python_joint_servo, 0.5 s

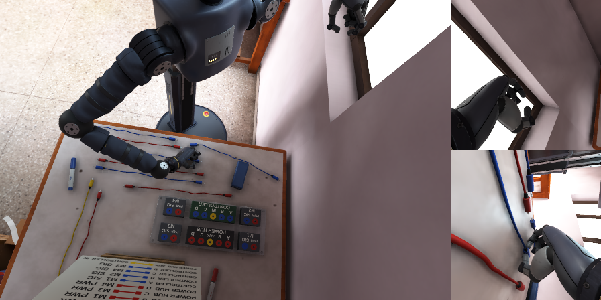R joints -12 63 -30 107 115 -49 -158, 310 -213 2, 52 50 -69, -69 73 1, 3, tips 17 34 106, 18 61 108, 6 43 74, -10 40 66, -22 39 60. L joints 12 124 44 136 93 -66 72, 385 213 587, 50 0 -87, -87 0 -50, 12, tips 17 -28 106, 17 -66 108, 6 -43 74, -10 -40 66, -21 -39 60. Torso joints 769. Base. Camera 552 -450 1044, -19 34 -92, 62 77 16
right.servo_j([-0.204, 1.098, -0.530, 1.875, 2.002, -0.853, -2.756])
right.gripper.move(0.003)
right.move_thumb(0.017, 0.034, 0.106)
right.move_index(0.018, 0.061, 0.108)
right.move_middle(0.006, 0.043, 0.074)
right.move_ring(-0.010, 0.040, 0.066)
right.move_little(-0.022, 0.039, 0.060)
left.servo_j([0.217, 2.164, 0.772, 2.378, 1.621, -1.153, 1.255])
left.gripper.move(0.012)
left.move_thumb(0.017, -0.028, 0.106)
left.move_index(0.017, -0.066, 0.108)
left.move_middle(0.006, -0.043, 0.074)
left.move_ring(-0.010, -0.040, 0.066)
left.move_little(-0.021, -0.039, 0.060)
torso.move(0.769)
base.move(0.000, 0.000, 0.000)

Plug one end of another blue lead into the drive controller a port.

right.servo_j([-0.205, 1.097, -0.531, 1.868, 1.997, -0.851, -2.763])
right.gripper.move(0.000)
right.move_thumb(0.019, 0.050, 0.097)
right.move_index(0.021, 0.045, 0.099)
right.move_middle(0.006, 0.043, 0.071)
right.move_ring(-0.010, 0.040, 0.063)
right.move_little(-0.021, 0.040, 0.058)
left.servo_j([0.214, 2.170, 0.774, 2.375, 1.622, -1.151, 1.257])
left.move_ring(-0.010, -0.040, 0.067)
base.move(0.000, 0.000, -0.001)
